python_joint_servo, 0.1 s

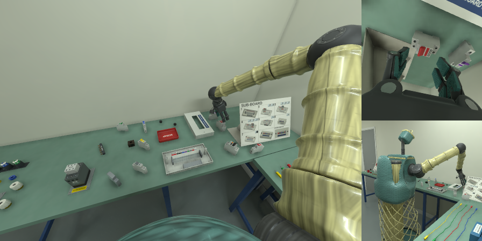R joints 135 42 15 98 -83 -65 -54, 743 -548 126, 0 -46 -89, 100 1 -1, 68. Torso joints 673. Base. Camera 132 -26 673, 75 -23 -62, -30 -96 0
arm.servo_j([2.361, 0.725, 0.265, 1.717, -1.449, -1.133, -0.942])
arm.gripper.move(0.068)
torso.move(0.673)
base.move(0.000, 0.000, 0.000)

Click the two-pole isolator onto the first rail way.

arm.servo_j([2.358, 0.725, 0.265, 1.716, -1.450, -1.129, -0.939])
